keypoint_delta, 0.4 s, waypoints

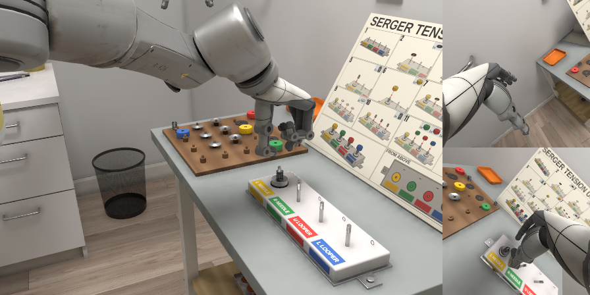R 88 316 675, 0 100 0, 82 0 58, 11, tips 17 31 122, 18 71 124, 7 47 80, -11 43 71. L -97 134 1251, 0 100 0, -97 0 -24, 104, tips 9 10 133, 25 -112 135, 6 -113 135, -11 -113 131. Base. Camera 1222, -2 41 91, 100 4 0

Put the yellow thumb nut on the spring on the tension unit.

R500492499496500498504500503t500499501i500502501m500500501r500500500 L500500500 B500500500
